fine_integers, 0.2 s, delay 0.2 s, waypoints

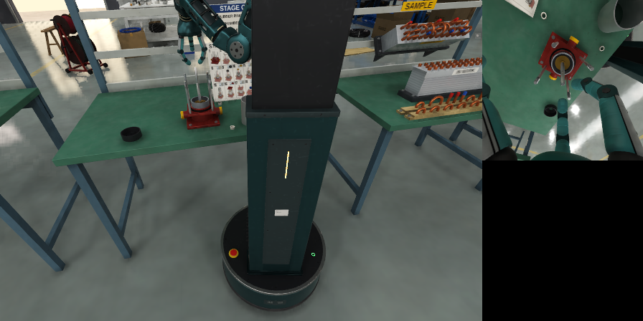R 308 340 1054, 1 -1 -100, -97 -23 0, 94, tips 0 -115 133, 22 13 153, -22 13 153. Base. Camera -720 102 1328, 79 5 -62, 3 -100 -3
30775,34040,105392,24610,-19445,191,9384,0,-11459,13267,2210,1276,15312,-2212,1277,15313,0,0,0

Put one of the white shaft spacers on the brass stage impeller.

30774,34056,105384,24617,-19450,179,12879,0,-9166,14929,5688,3271,15688,-5690,3272,15690,5,0,0
